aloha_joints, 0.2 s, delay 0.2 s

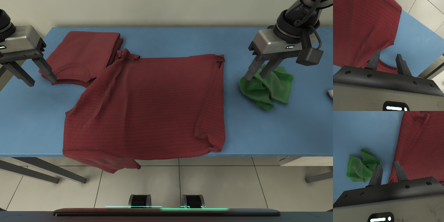R joints 106 59 -105 111 -86 82 -138, 429 -251 972, 9 1 -100, -17 99 0, 34. L joints 104 71 -100 110 -85 92 -126, 400 329 981, 0 0 -100, -25 97 0, 44. Torso joints 401. Base. Head 0 56. Camera 111 0 1262, 56 0 -83, 0 -100 0
[1.819, 1.232, -1.745, 1.928, -1.476, 1.600, -2.197, 0.40, 1.855, 1.022, -1.834, 1.943, -1.499, 1.435, -2.410, 0.31, 0.401, 0.000, 0.000, 0.000, 0.001, 0.979]

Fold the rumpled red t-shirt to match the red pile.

[1.818, 1.231, -1.745, 1.926, -1.476, 1.601, -2.197, 0.40, 1.854, 1.021, -1.834, 1.942, -1.499, 1.435, -2.411, 0.31, 0.401, -0.049, 0.000, 0.000, 0.002, 0.979]
